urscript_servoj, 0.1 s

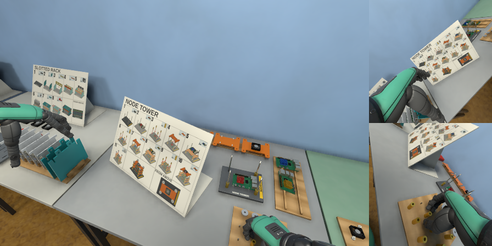R joints 25 73 -71 131 7 -41 61, 323 -173 33, 5 3 -100, 90 43 6, 23, tips 15 28 125, 23 66 125, 6 66 125, -10 40 66, -22 39 59. L joints 57 108 -51 122 109 -52 -14, 383 371 315, 0 0 -100, -88 47 0, 96, tips 15 12 123, 21 -106 124, 4 -106 125, -13 -107 122, -28 -104 102. Torso joints 338. Base. Head 5 34. Camera 107 8 610, 80 7 -59, 9 -100 0
servoj([0.4384, 1.2801, -1.2453, 2.2796, 0.1221, -0.7077, 1.0609]) # right
rq_move(195) # right
set_thumb([0.015, 0.028, 0.125]) # right
set_index([0.023, 0.066, 0.125]) # right
set_middle([0.006, 0.066, 0.125]) # right
set_ring([-0.010, 0.040, 0.066]) # right
set_little([-0.022, 0.039, 0.059]) # right
servoj([0.9862, 1.8884, -0.8959, 2.1358, 1.9072, -0.9004, -0.2393]) # left
rq_move(0) # left
set_thumb([0.015, 0.012, 0.123]) # left
set_index([0.021, -0.106, 0.124]) # left
set_middle([0.004, -0.106, 0.125]) # left
set_ring([-0.013, -0.107, 0.122]) # left
set_little([-0.028, -0.104, 0.102]) # left
set_torso([0.338])
set_base([0.000, 0.000, 0.0000])
set_head([0.0852, 0.5954])

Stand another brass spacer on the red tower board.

servoj([0.4380, 1.2794, -1.2448, 2.2782, 0.1210, -0.7075, 1.0618]) # right
rq_move(207) # right
set_thumb([0.015, 0.032, 0.125]) # right
set_index([0.023, 0.063, 0.125]) # right
set_middle([0.006, 0.063, 0.125]) # right
